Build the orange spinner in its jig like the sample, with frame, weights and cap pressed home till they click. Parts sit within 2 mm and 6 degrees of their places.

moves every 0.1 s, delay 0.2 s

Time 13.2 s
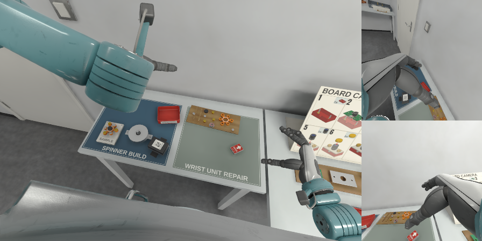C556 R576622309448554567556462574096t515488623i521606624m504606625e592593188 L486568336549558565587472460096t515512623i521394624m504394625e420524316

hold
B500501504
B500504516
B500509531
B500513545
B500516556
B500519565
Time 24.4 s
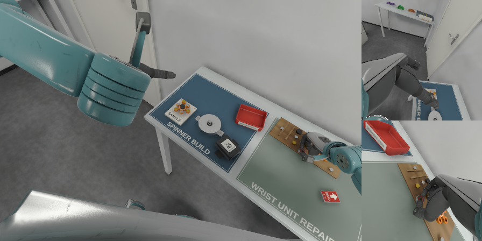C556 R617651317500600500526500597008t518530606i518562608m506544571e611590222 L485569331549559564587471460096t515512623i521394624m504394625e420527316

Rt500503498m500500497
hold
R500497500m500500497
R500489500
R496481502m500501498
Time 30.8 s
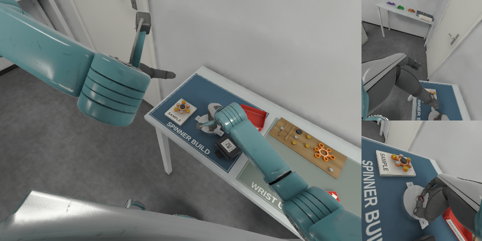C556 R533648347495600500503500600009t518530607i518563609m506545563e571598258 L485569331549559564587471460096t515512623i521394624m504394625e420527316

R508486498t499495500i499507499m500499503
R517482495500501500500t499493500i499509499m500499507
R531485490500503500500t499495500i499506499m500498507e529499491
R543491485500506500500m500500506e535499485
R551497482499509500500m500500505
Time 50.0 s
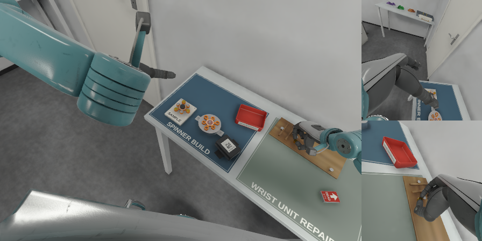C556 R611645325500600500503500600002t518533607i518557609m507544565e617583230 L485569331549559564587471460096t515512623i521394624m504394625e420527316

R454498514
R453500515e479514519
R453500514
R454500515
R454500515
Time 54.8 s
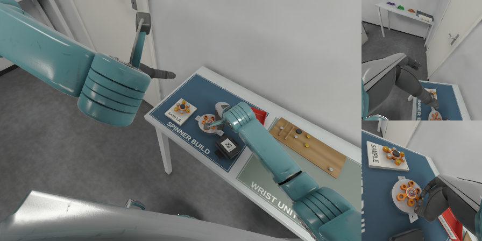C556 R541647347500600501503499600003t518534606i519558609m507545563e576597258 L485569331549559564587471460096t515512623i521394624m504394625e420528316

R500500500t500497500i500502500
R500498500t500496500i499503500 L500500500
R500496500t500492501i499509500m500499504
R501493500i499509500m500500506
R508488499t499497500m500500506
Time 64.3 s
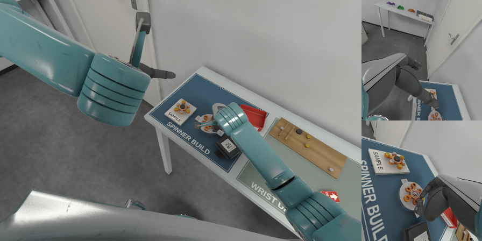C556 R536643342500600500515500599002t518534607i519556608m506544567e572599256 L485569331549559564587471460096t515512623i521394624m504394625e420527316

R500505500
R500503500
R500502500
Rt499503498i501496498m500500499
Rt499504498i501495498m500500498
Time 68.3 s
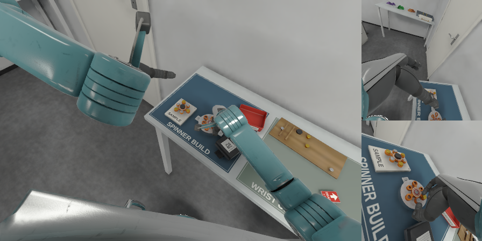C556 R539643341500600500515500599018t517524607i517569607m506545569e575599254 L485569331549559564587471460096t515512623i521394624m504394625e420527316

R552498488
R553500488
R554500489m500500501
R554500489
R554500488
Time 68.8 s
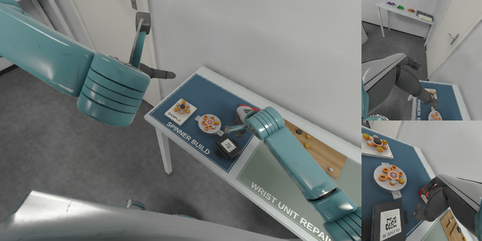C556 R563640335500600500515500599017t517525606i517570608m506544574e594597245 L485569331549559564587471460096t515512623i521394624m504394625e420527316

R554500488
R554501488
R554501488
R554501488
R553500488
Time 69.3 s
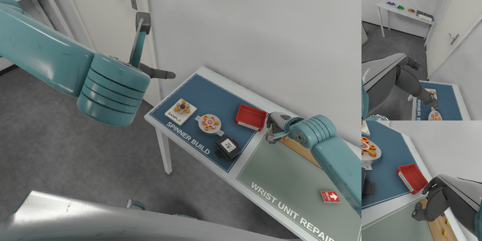C556 R591640329500600500515500599017t517525606i517570608m506544574e610589234 L485569331549559564587471460096t515512623i521394624m504394625e420527316

R551500488
R548501489e521479490
R541504491
R533508493
R521511496
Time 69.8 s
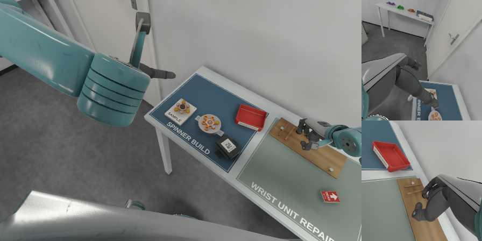C556 R617641323500600500515500599017t517525606i517570608m506544574e621579227 L485569331549559564587471460096t515512623i521394624m504394625e420527316

R512513498
R505509499
hold
hold
hold
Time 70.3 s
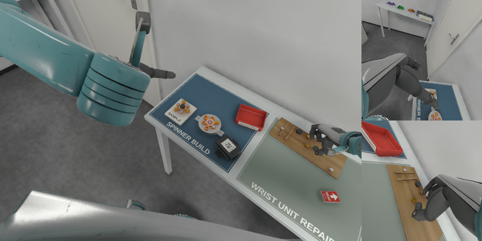C556 R625645321500600500515500599017t517525606i517570608m506544574e622578227 L485569331549559564587471460096t515512623i521394624m504394625e420527316

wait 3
R496506501t500505500i500495500
R493511502
R494512502
R497509501i500495500
R499506500t500501500i500495500
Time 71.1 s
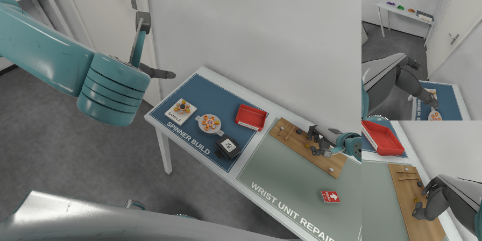C556 R624648322500600500515500599011t517529606i517566608m506544574e620580228 L485569331549559564587471460096t515512623i521394624m504394625e420527316

Rt500501500i500495500
Rt500503500i500495500
Rt500503500i500495500
Rt501504500i501495500
Ri501495500
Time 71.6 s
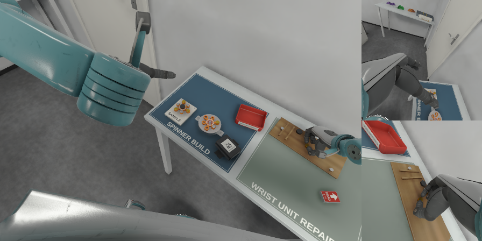C556 R623650322500600500515500599005t517532607i518559608m506544574e619581229 L485569331549559564587471460096t515512623i521394624m504394625e420527316

Rt500500499i500499499
Rt500502497i500497497m500500498
Rm500500497
Rt500505498i501495498m500500497
Rt500504499m500500497
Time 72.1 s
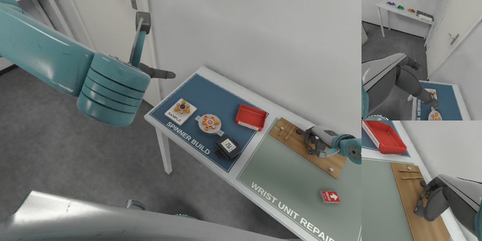C556 R623650322500600500515500599003t518533606i518557608m506544573e619581228 L485569331549559564587471460096t515512623i521394624m504394625e420527316

Rt500502500i501496499m500500497
Rt500502499m500500497
Rm500500497
Rt500503498i500496498m500500497
R500496500
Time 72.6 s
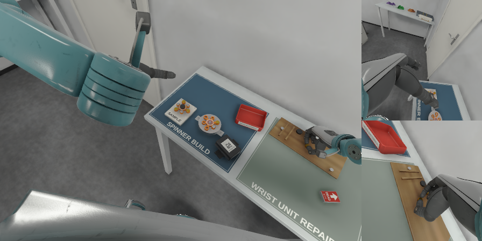C556 R623650322500600500515500599003t518533607i519557608m506544569e619581229 L485569331549559564587471460096t515512623i521394624m504394625e420527316

R500488500t500502498
R495480502
R485477505
R474480509m500500501
R464489513
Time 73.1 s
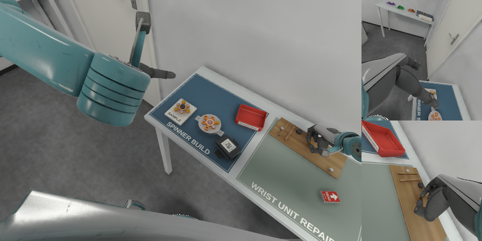C556 R622644322500600500515500599003t518533607i518557609m506544566e621579228 L485569331549559564587471460096t515512623i521394624m504394625e420527316

R458497515
R456500515
R455500515
R455500515
R455500515
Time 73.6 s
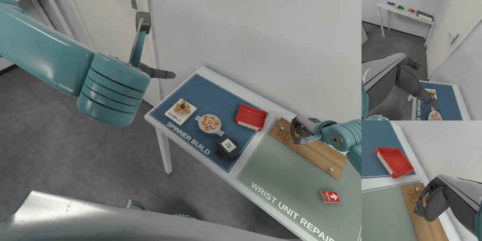C556 R602640329500600500515500599003t518533607i518557609m507544567e613587235 L485569331549559564587471460096t515512623i521394624m504394625e420527316

R456500515
R456500514500499500500
R456500514
R456500515
R456501515
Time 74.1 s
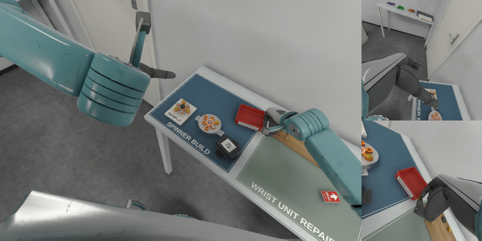C556 R579640337500600500514500599003t518533607i518557609m507544567e599594245 L485569331549559564587471460096t515512623i521394624m504394625e420527316

R456500515
R456500515
R457500515e471500521
R457500514e471498521
R459501514e470497519
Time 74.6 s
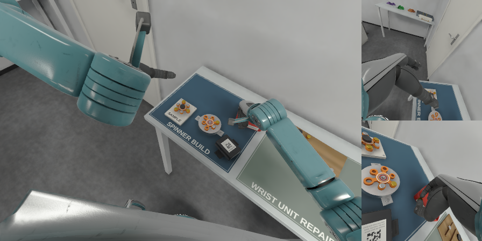C556 R556641345500600500514500599003t518533607i518557609m507544567e584596256 L485569331549559564587471460096t515512623i521394624m504394625e420527316

R461502513e470496517
R466502511
R472502509
R478502507
R483502506
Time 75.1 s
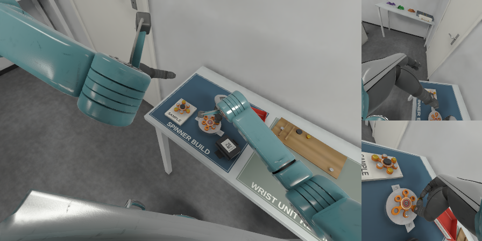C556 R536641352500600500514500599003t518533607i518557609m507544567e569594265 L485569331549559564587471460096t515512623i521394624m504394625e420527316

R489502504
hold
R499500500
hold
hold
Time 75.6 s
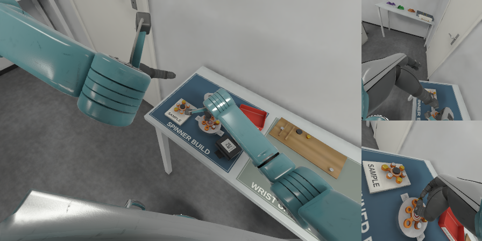C556 R530642354500600500514500599003t518533607i518557609m507544567e565593267 L485569331549559564587471460096t515512623i521394624m504394625e420527316

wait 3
R500503499
R499506499
R499507499
R500506499
R501505499
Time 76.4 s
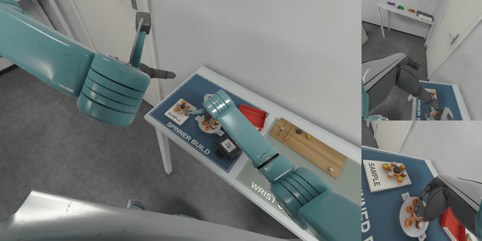C556 R530644354500600500514500599003t518533607i518557609m507544567e565593267 L485569331549559564587471460096t515512623i521394624m504394625e420527316

R500504500
hold
Rt499502499i501495497
Rt499503499i501494497m500500499
Ri501494496m500501498
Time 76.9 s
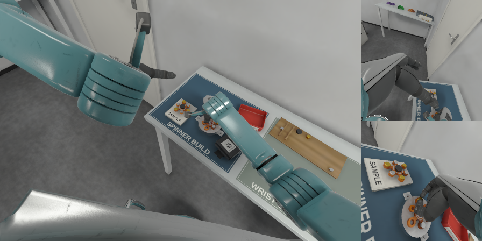C556 R530645354500600500514500599003t518533606i518557609m507544567e564593266 L485569331549559564587471460096t515512623i521394624m504394625e420527316

Rt499504498i501493496m500500497
R501503500t501511494i503487492m500500499
R501506499t502520488i505480486
R501509498t503527481i506475479
R501508499t503526482i506476481m500501499
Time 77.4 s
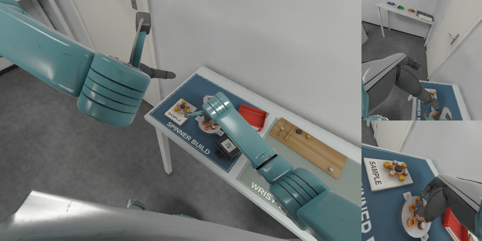C556 R530646354500600500514500599003t517533607i518557608m507544565e564593266 L485569331549559564587471460096t515512623i521394624m504394625e420527316

R501510498m500501498
R501511498t503527481i506475479
R501512498
Rt504527481i506475480
hold
hold
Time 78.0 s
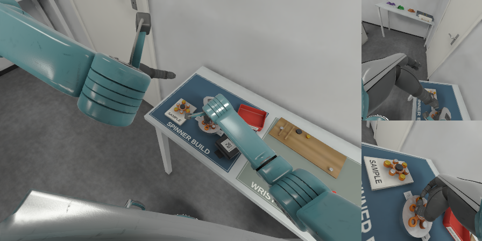C556 R530647354500600501514499599003t517534607i519557608m507545563e564594267 L485569331549559564587471460096t515512623i521394624m504394625e420528316

R501509499t502515492i503485492
R500505499t499500500i500499500
R500503500t500499500i500501500
R500501500t500498500i500502500
R500500500t500497500i500503500
R500498500t500496500i500503500
R500496500t500492500i499509500m500499504
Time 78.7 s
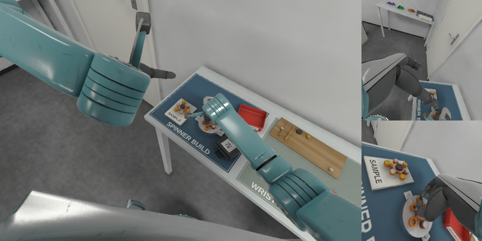C556 R530647353500600500514500599006t517532607i518559608m507545563e564593266 L485569331549559564587471460096t515512623i521394624m504394625e420527316

R502493500t500493501i499510500m500500506
R509488499t500496500m500500506
R518484496m500500506
R533488492m500499505
R545494490m500499504e537503486
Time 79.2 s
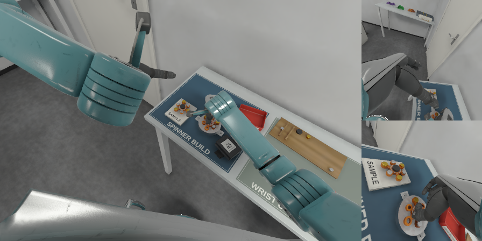C556 R534642353500600500514500599018t517524607i517570608m507544570e568594265 L485569331549559564587471460096t515512623i521394624m504394625e420527316

R552498489
R554500489
R554500488
R554500488
R554500488
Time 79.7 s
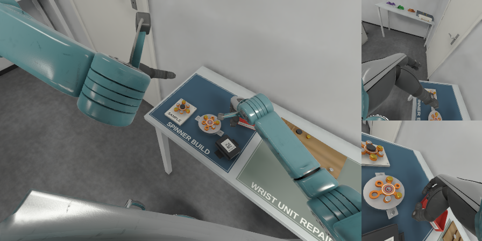C556 R559640347500600500514500599018t517524607i517570608m507543574e587595256 L485569331549559564587471460096t515512623i521394624m504394625e420527316

R554501488
R554500489
R554500488
R554500488e531485483
R554501488
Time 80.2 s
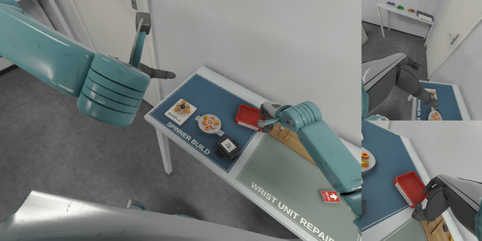C556 R587640340500600500514500599018t517524607i517570608m507543574e603591246 L485569331549559564587471460096t515512623i521394624m504394625e420527316

R555500489
R554500489
R552500489
R548501489
R541505490
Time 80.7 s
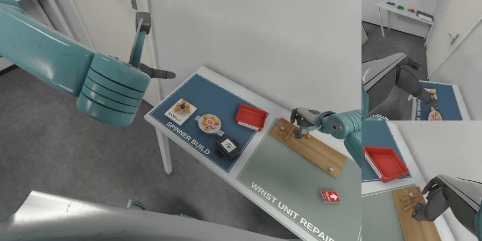C556 R615640334500600500514500599018t517524607i517570608m507543574e616583239 L485569331549559564587471460096t515512623i521394624m504394625e420527316

R533508493
R521511496
R512512498
R504509499
hold
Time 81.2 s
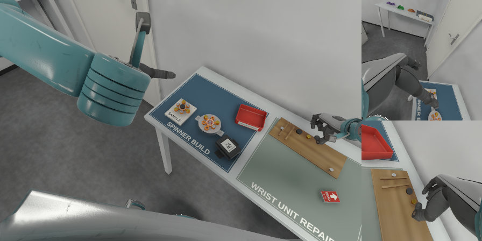C556 R630645331500600500514500599018t517524607i517570608m507543574e619580237 L485569331549559564587471460096t515512623i521394624m504394625e420527316

hold
R500500500
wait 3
R496505501t500505500i500494500
R493511502
R494513501i500494500
R498510500i501494500
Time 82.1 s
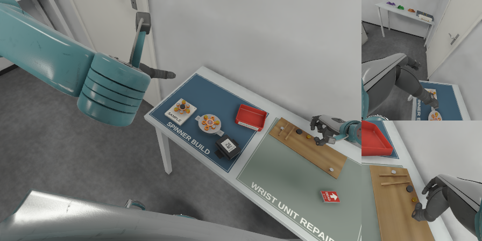C556 R630647331500600500514500599014t517526607i517567608m507543574e617581238 L485569331549559564587471460096t515512623i521394624m504394625e420527316

R499505500t500501500i501494500
Rt501502500i501494500
Rt500503500i500494500
R500500500t500504500i500494500
Rt500504500i501494500
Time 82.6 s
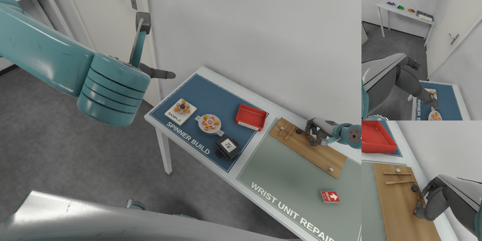C556 R628650331500600500514500599006t518530607i518558608m507543574e616582239 L485569331549559564587471460096t515512623i521394624m504394625e420527316

Rt500500499i500498498
Rt501503498i501496497m500500499
Rt501504497i501496496m500500497
hold
Rt500504497i501494496m500500497
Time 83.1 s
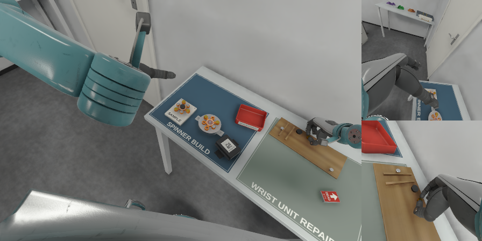C556 R628650331500600500514500599003t518532607i518556609m507544573e616582239 L485569331549559564587471460096t515512623i521394624m504394625e420527316

Rt500502498i501495497m500500497
Rt499500499i501496498m500500497
Rm500500497
hold
Rt500501499
